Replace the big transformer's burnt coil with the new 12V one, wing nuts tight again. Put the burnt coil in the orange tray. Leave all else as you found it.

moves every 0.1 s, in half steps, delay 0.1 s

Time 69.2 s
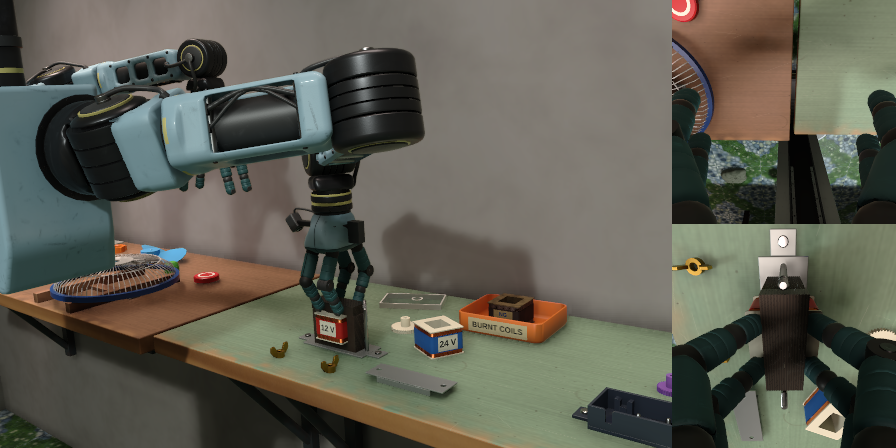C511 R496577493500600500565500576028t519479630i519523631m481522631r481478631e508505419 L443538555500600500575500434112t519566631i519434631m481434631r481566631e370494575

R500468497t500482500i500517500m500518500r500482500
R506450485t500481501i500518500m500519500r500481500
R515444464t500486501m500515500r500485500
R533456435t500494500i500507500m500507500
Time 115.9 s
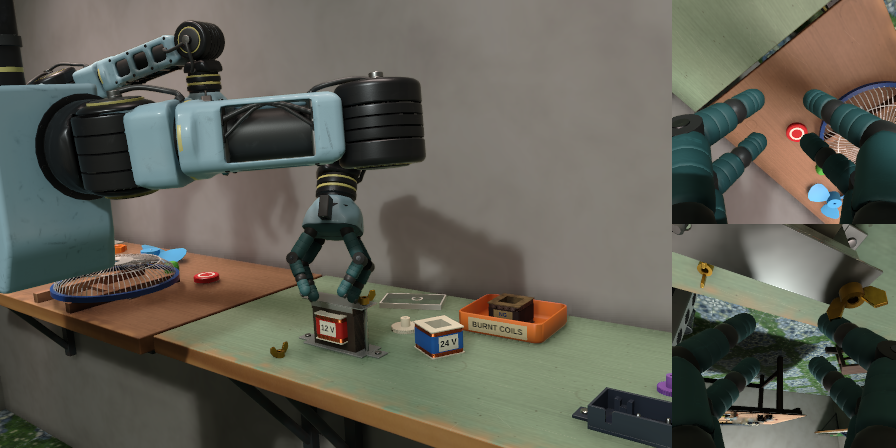C511 R492569482487588454596500472042t519473631i519531632m481527631r481473631e510510434 L443531555500600500402500481026t519521631i519479631m481479631r481521631e371495575

R547500533i500496499
R553500505
R545500481
R523500457
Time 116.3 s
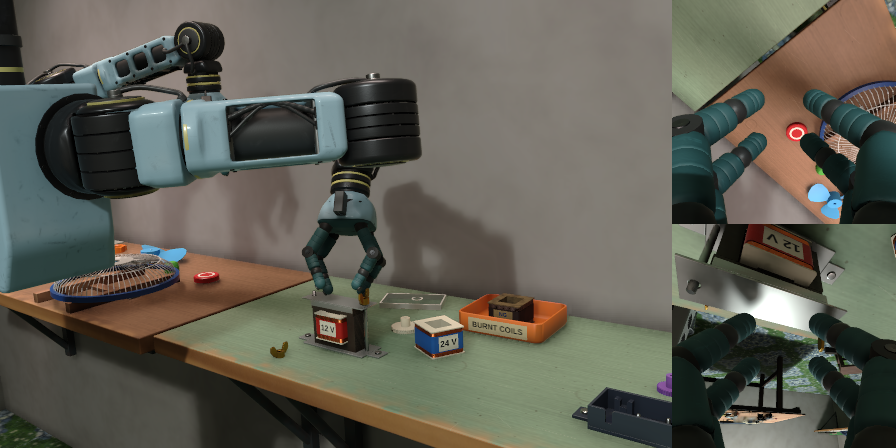C511 R500569488486588454596500471035t519473631i519524630m481527631r481473631e510511436 L442531555500600500402500481026t519521631i519479631m481479631r481521631e371495575

R496498446i500503501
R468498448i500504501e498494457 Le503502500
R451498463i500505501
R444500490
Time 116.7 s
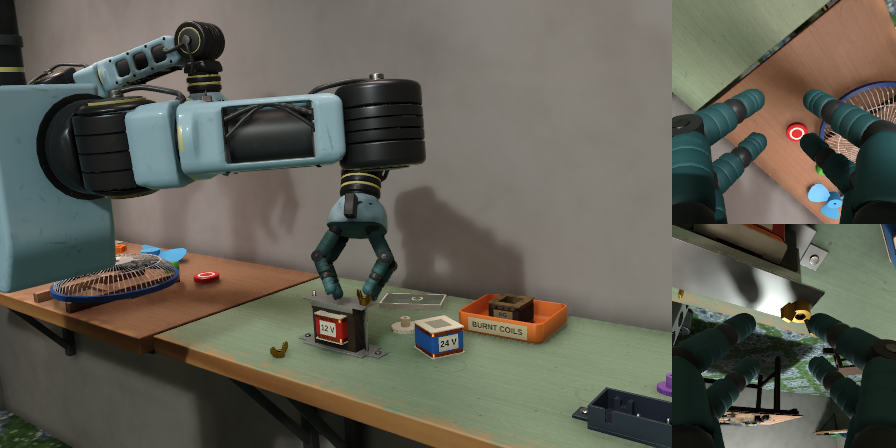C511 R499569479487588454596500472038t519473631i519527631m481527631r481473631e510510428 L443531555500600500402500481026t519521631i519479631m481479631r481521631e371495575

R449500513
R471500538i500498500
R494498550i500497500
R523498551i500496500
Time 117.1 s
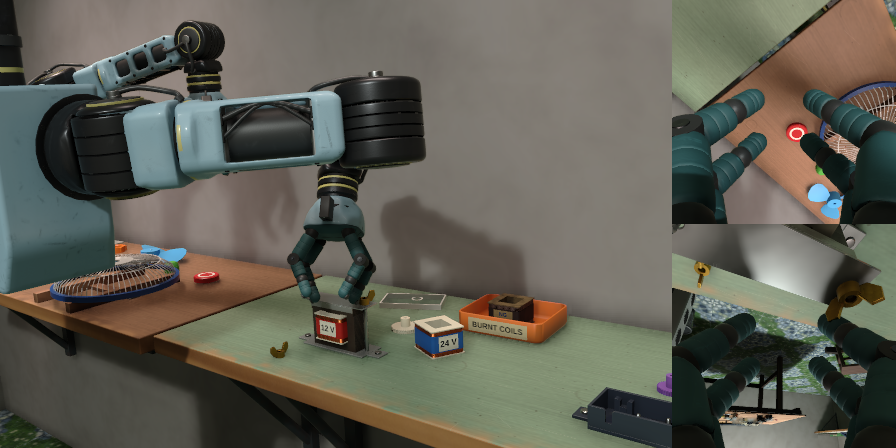C511 R492569482487588454596500472042t519473631i519531632m481527631r481473631e510510433 L443531555500600500402500481026t519521631i519479631m481479631r481521631e371495575

R543500540i500496499
R551500514i500497499
R548500487
R529500462i500501500
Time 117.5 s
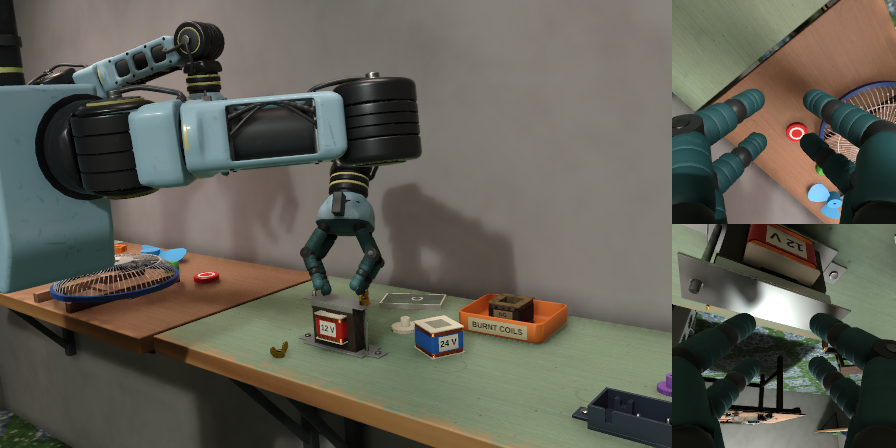C511 R499569488486588454596500472035t519473631i519524630m481527631r481473631e510511436 L442531555500600500402500481026t519521631i519479631m481479631r481521631e371495575

R505500447i500503501
R475500448i500504501
R455498456i500505501
R445498481i500504501
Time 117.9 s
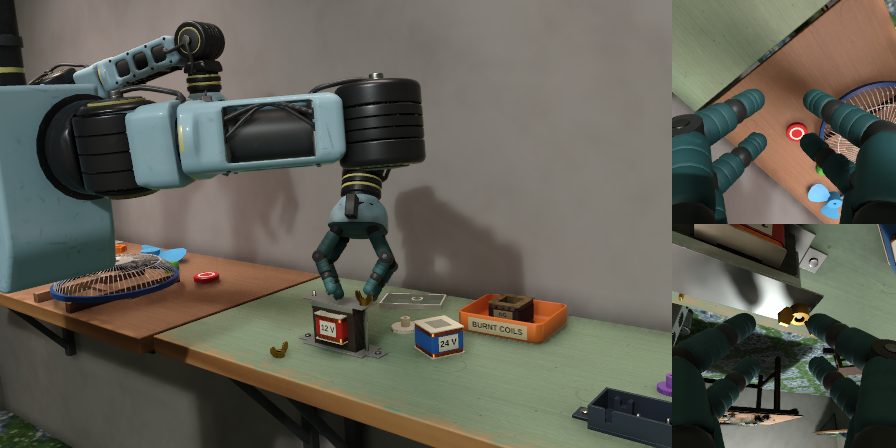C511 R500569480487588454596500472037t519473631i519526631m481527631r481473631e510511428 L443531555500600500402500481026t519521631i519479631m481479631r481521631e371495575

R445498505e500494517
R464500533
R487500550i500497500
R517500552
